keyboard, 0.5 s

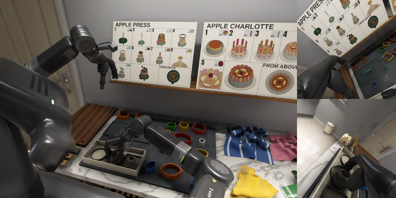R -165 600 583, -14 99 5, -95 -14 27, 24, tips 15 27 124, 24 66 125, 6 66 126, -10 43 56, -22 42 51. L -178 300 716, 0 100 0, -30 0 -95, 96, tips 15 12 123, 23 -106 124, 6 -106 125, -10 -40 66, -21 -39 60. Base. Camera 1505, -1 48 88, 100 2 0

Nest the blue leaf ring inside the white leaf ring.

R> d3 r32 s1 e1 z15 thumb 0 -6 0 index 0 7 0 middle 0 8 0 ring 0 -3 5 little 1 -2 7
